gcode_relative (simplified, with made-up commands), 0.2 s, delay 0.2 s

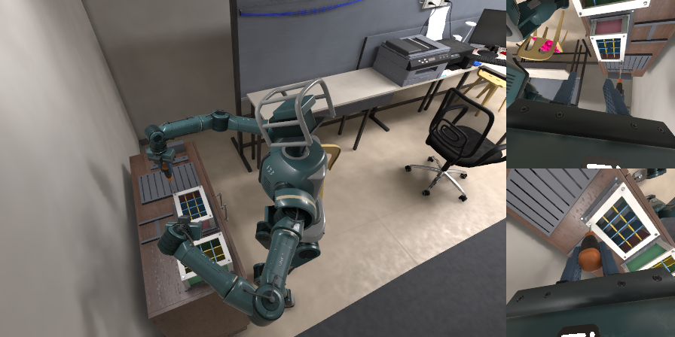R 589 -65 1086, -1 -1 -100, -99 14 0, 29. L 389 258 1161, 1 -71 -71, 100 1 0, 46. Base. Camera 141 758 1975, 4 -69 -72, -100 -6 -1

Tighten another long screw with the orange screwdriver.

T1 G91 G1 X-0.2 Y-0.4 Z-0.2 A0.0 B0.0 C25.2 S0.2
